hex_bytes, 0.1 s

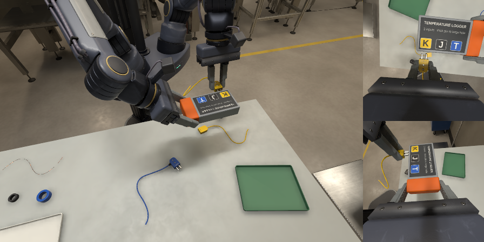R 12 362 318, 70 69 21, 28 0 -96, 79. L 103 354 421, 8 97 -24, -96 1 -28, 24. Camera 575, -1 79 62, 100 2 0

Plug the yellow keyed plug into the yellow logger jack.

80080080080080080060081F804804800800800FD3
